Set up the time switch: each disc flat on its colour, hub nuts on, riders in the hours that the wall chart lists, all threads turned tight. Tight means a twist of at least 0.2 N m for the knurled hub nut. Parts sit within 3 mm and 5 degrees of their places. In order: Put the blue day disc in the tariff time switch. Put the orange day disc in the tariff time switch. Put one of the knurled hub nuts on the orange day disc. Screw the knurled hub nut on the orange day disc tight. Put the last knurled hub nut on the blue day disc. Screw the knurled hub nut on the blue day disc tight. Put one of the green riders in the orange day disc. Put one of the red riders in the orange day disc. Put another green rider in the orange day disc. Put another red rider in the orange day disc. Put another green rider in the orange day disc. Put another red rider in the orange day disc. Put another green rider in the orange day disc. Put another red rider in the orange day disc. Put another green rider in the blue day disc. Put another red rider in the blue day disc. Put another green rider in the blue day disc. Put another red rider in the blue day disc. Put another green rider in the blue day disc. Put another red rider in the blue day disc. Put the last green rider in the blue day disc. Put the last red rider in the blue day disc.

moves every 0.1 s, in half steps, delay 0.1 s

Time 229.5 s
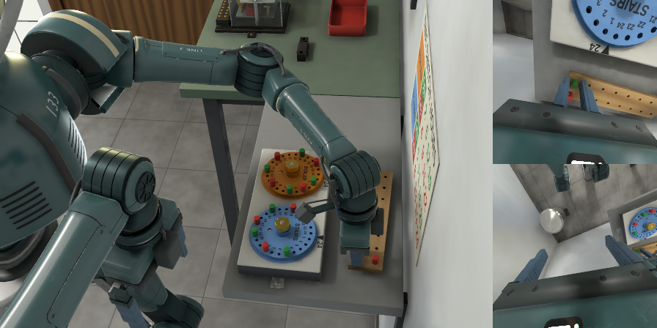C546 R452660352500600500537500593110e418619286 L527713398506600499517500599020e486654463

L500502500
L500500500500500500487
L500500500
hold
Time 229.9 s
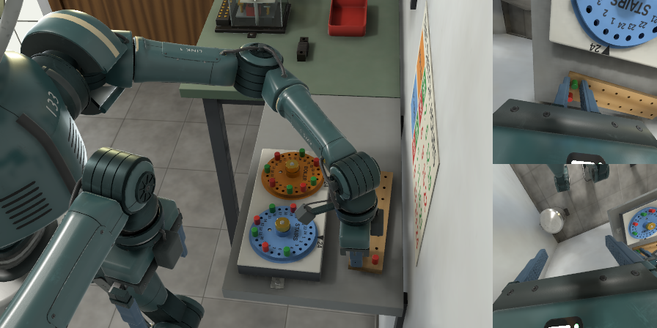C546 R452660352500600500537500593110e418619286 L527714398506600499517500599011e486654463

hold
hold
hold
L500484500
L497466501
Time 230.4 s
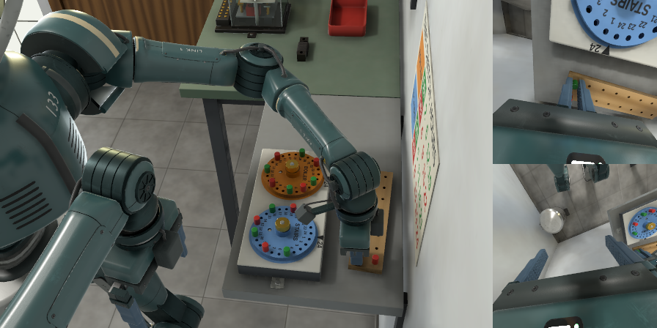C546 R452660352500600500537500593110e418619286 L527713398506600499517500599011e486654463

L479456518
L460456537
L443460554
L432468563
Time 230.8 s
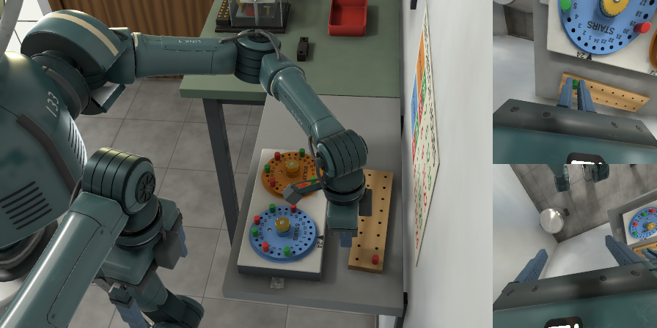C546 R452660352500600500537500593110e418619286 L521704403507600499517500599011e486651469

L432480561
L441492554
L459504539
L474510525
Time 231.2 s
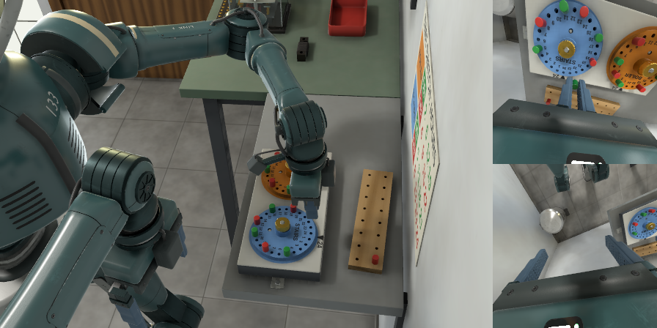C546 R452660352500600500537500593110e418619286 L507700416507600499517500599011e480649487

L487512513
L495512502
hold
L500502500
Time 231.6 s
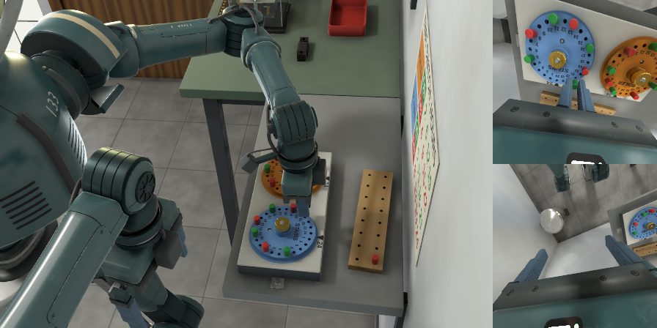C546 R452660352500600500537500593110e418619286 L505702417506600499517500599011e479650489

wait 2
L500502500
L499504502
L499508502
L500510500
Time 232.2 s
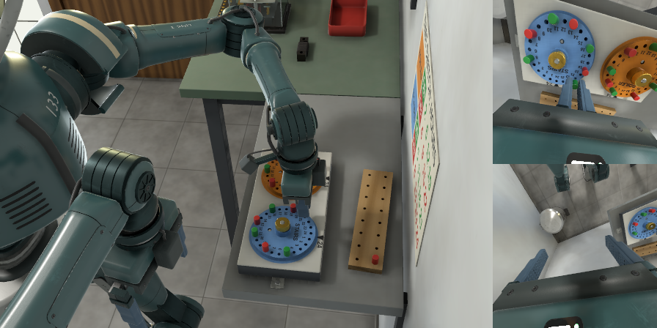C546 R452660352500600500537500593110e418619286 L505703418506600499517500599011e479650489

L500510500
L500512500
L500512500
L500510500
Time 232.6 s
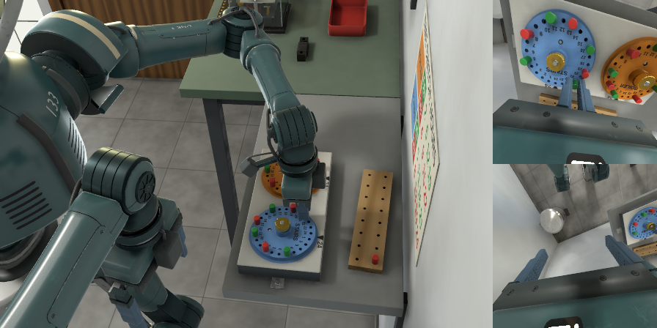C546 R452660352500600500537500593110e418619286 L505705418506600499517500599011e479651489

L500506500
hold
hold
L500502500500500500510
L500502500500500500506
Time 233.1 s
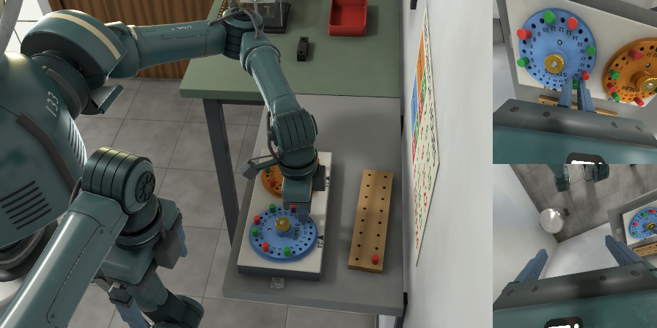C546 R452660352500600500537500593110e418619286 L505707418506600499517500599011e479651489

hold
hold
L500492500
L500478500
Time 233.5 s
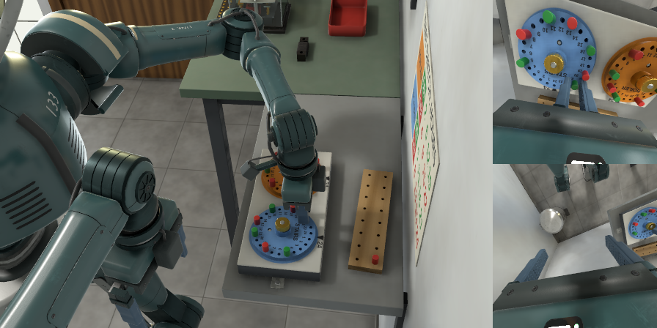C546 R452660352500600500537500593110e418619286 L505707418506600499517500599017e479651489

L503462497500498500503
L509446493
L526444479500500500500
L548460464
